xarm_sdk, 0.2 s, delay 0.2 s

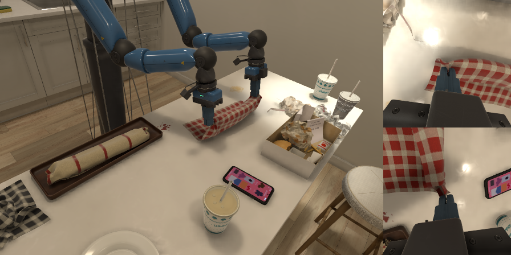R 643 -47 1027, 24 0 -97, 97 1 24, 2. L 645 265 1027, 25 -1 -97, -6 -100 -1, 3. Base. Camera 1043 -637 1560, -49 61 -63, 73 68 9
right.set_servo_cartesian([642.8, -47.4, 1027.3, 166.0, 0.0, 90.6])
right.set_gripper_position(18)
left.set_servo_cartesian([644.7, 265.2, 1026.8, -179.6, -14.3, -3.3])
left.set_gripper_position(24)
base.move(0.0, 0.0, 0.0)

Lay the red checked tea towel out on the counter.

right.set_servo_cartesian([604.6, -43.1, 1022.4, 171.6, 0.0, 90.6])
right.set_gripper_position(32)
left.set_servo_cartesian([606.2, 271.0, 1021.8, -179.7, -8.6, -3.2])
left.set_gripper_position(32)
base.move(0.0, -0.1, 0.0)
